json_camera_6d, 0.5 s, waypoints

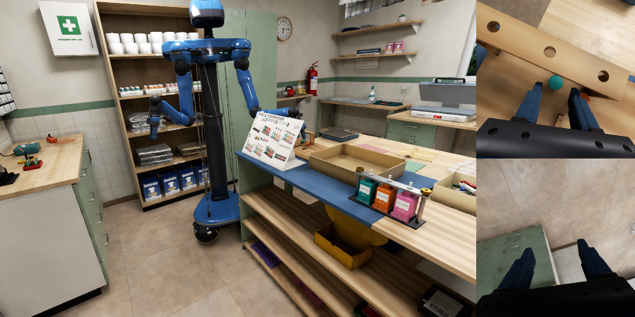R -529 -134 1451, -10 99 8, 48 12 -87, 69. L 456 -158 1685, 39 67 63, 70 22 -68, 43. Base. Camera 555, -5 -93 -36
{"right": {"position": [-0.529, -0.134, 1.451], "rotation": [0.873, 0.047, 0.485, 0.477, 0.122, -0.870], "gripper": 0.069}, "left": {"position": [0.456, -0.158, 1.685], "rotation": [0.597, -0.705, 0.382, 0.700, 0.224, -0.678], "gripper": 0.043}, "base": [0.000, 0.000, 0.000]}

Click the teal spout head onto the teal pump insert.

{"right": {"position": [-0.529, -0.134, 1.450], "rotation": [0.873, 0.047, 0.485, 0.477, 0.122, -0.870], "gripper": 0.069}, "left": {"position": [0.473, -0.128, 1.712], "rotation": [0.597, -0.705, 0.383, 0.699, 0.224, -0.679], "gripper": 0.043}, "base": [0.000, 0.000, 0.000]}
